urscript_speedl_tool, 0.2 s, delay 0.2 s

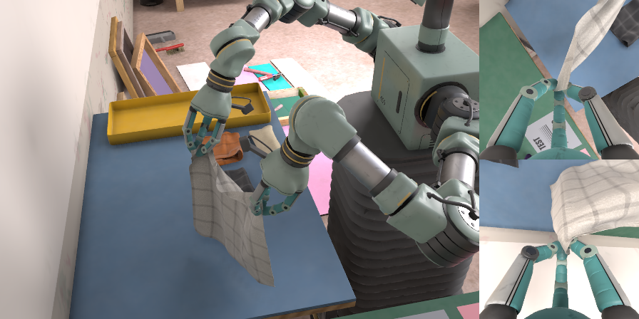R -134 656 879, -40 89 -23, -9 -29 -95, 0, tips 0 -2 145, 10 4 150, -3 8 147. L 10 670 691, -40 91 11, -7 -14 99, 0, tips 0 6 148, 9 -6 149, -6 -3 147. Base. Camera 961, -3 62 78, 100 5 0

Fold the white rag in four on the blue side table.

speedl(in_tool([0.000, 0.000, 0.000, 0.00, 0.00, 0.00]), a=5) # right
rq_move(226) # right
set_thumb([0.000, 0.000, 0.000]) # right
set_index([0.000, 0.000, 0.000]) # right
set_middle([0.000, 0.000, 0.000]) # right
speedl(in_tool([0.000, 0.000, 0.000, 0.00, 0.00, 0.00]), a=5) # left
rq_move(224) # left
set_thumb([0.000, 0.000, 0.000]) # left
set_index([0.000, 0.000, 0.000]) # left
set_middle([0.000, 0.000, 0.000]) # left
set_base([0.000, 0.000, 0.00])
